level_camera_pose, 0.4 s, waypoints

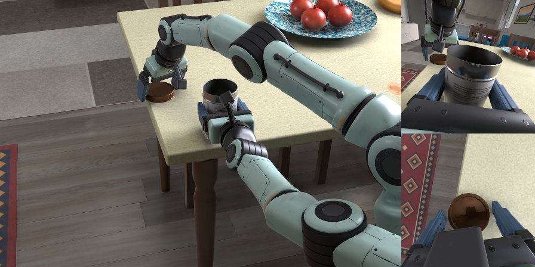R -112 729 1226, -24 91 35, 82 0 57, 94. L 41 677 1056, -21 10 97, 98 0 21, 78. Camera 1497, 0 58 81, 100 0 0
R472682556476591535582500557094 L510669514479510597598500521078

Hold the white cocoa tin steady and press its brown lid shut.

R472682556476591535582500557074 L510669514479510597598499521069
